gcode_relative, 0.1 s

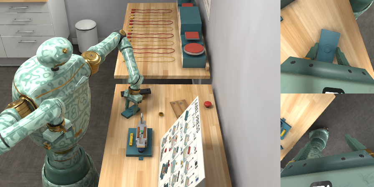R 359 -278 1143, 0 0 -100, 0 -100 0, 110. L 232 371 818, -5 -26 -97, -98 19 0, 55. Base. Camera 1171 -887 2147, -45 65 -61, 84 55 -3

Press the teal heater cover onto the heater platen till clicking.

T2 G91 G1 X0.2 Y0.0 Z10.5 A0.0 B0.1 C-0.5 S45.4
